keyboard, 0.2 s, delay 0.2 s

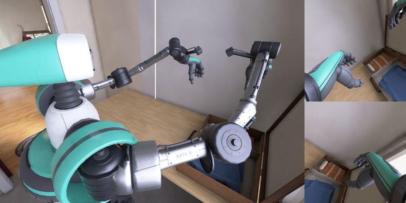R 426 262 600, 12 98 17, 59 -21 78, 62, tips 15 9 125, 21 85 126, 4 86 126, -12 86 121, -27 88 109. L 229 280 720, 26 97 -1, -70 18 -69, 61, tips 15 -9 124, 21 -85 125, 4 -85 125, -13 -85 122, -28 -88 109. Base. Camera 785, -1 50 86, 100 1 0

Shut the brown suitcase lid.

L> r1
